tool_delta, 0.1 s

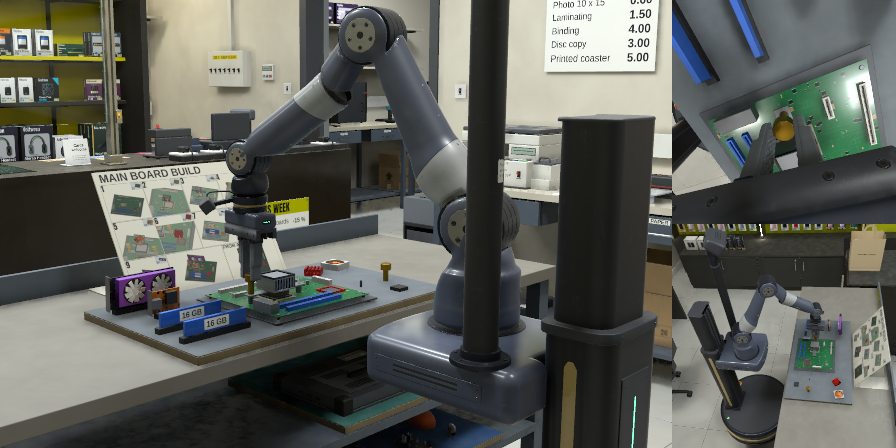R -165 374 1601, 0 100 0, -64 0 77, 22. Base. Camera 469, 0 17 99, 100 0 0

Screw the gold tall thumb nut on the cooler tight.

R500500501499501505490 B500500500
